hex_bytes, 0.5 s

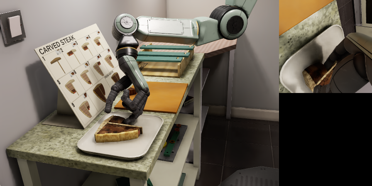R -87 391 767, -57 68 -47, 82 46 -34, 29, tips 20 23 149, 20 89 150, 8 53 89, -13 49 79. Camera 437, -3 39 92, 100 7 0

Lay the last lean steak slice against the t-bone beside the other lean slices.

7D173B5A095F91EAFAC0C800800800800800800800800800800800800
